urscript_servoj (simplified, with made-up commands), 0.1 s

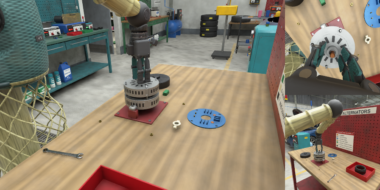R joints 122 40 46 108 -72 -63 29, 718 -203 154, 0 0 -100, 44 -90 0, 48. Torso joints 701. Camera 802 -954 424, -10 90 -42, 100 9 -4
servoj([2.1240, 0.6920, 0.8011, 1.8868, -1.2606, -1.0949, 0.4983])
rq_move(146)
set_torso([0.701])

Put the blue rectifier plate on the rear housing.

servoj([2.1554, 0.6926, 0.8126, 1.8704, -1.2217, -1.1295, 0.4887])
